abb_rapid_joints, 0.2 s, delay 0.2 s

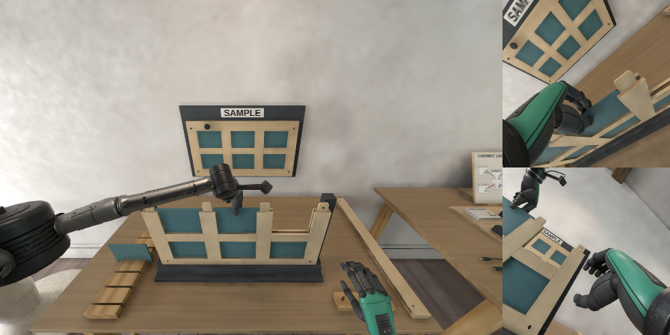R joints -34 26 -3 99 20 49 -1, 378 -277 973, 96 12 -26, 25 7 97, 51, tips 15 13 125, 21 80 125, 4 80 125, -13 80 122, -27 82 109. L joints 77 33 -82 102 43 -78 68, 528 50 1090, 4 3 -100, -100 5 -4, 2, tips 15 -37 124, 24 -54 125, 7 -54 126, -10 -43 55, -22 -42 51. Torso joints 405. Base. Head 0 28. Camera 96 0 1491, 88 0 -48, 0 -100 0
T_ROB_R: MoveAbsJ [-34.0,26.2,-2.8,99.5,20.5,49.1,-0.7], vmax, fine, tool0;
T_ROB_R: g_MoveTo 51.4;
T_ROB_R: Set_thumb [15.3,13.3,124.6];
T_ROB_R: Set_index [20.6,79.9,125.0];
T_ROB_R: Set_middle [3.6,79.5,125.0];
T_ROB_R: Set_ring [-12.9,80.2,121.7];
T_ROB_R: Set_little [-27.1,82.1,109.4];
T_ROB_L: MoveAbsJ [77.1,33.4,-82.3,102.1,42.6,-77.8,67.5], vmax, fine, tool0;
T_ROB_L: g_MoveTo 2.3;
T_ROB_L: Set_thumb [15.0,-36.7,123.9];
T_ROB_L: Set_index [23.7,-54.4,125.2];
T_ROB_L: Set_middle [6.7,-53.6,125.6];
T_ROB_L: Set_ring [-9.9,-43.3,55.4];
T_ROB_L: Set_little [-21.7,-41.8,50.7];
Set_torso [404.6];
Set_base [0.0,0.0,0.0];
Set_head [0.0,28.0];

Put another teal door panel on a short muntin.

T_ROB_R: g_MoveTo 51.7;
T_ROB_R: Set_thumb [15.3,13.0,123.8];
T_ROB_R: Set_index [20.6,80.0,125.0];
T_ROB_R: Set_middle [3.6,79.6,124.9];
T_ROB_R: Set_ring [-12.8,79.9,121.7];
T_ROB_R: Set_little [-27.1,81.7,109.3];
T_ROB_L: MoveAbsJ [76.7,33.4,-82.4,102.0,42.1,-77.4,67.7], vmax, fine, tool0;
T_ROB_L: g_MoveTo 0.0;
T_ROB_L: Set_thumb [15.0,-38.2,123.4];
T_ROB_L: Set_index [23.6,-52.9,124.7];
T_ROB_L: Set_middle [6.7,-52.1,125.0];
T_ROB_L: Set_ring [-10.2,-42.8,55.5];
T_ROB_L: Set_little [-21.1,-41.4,51.5];
Set_base [-0.1,-0.1,0.0];
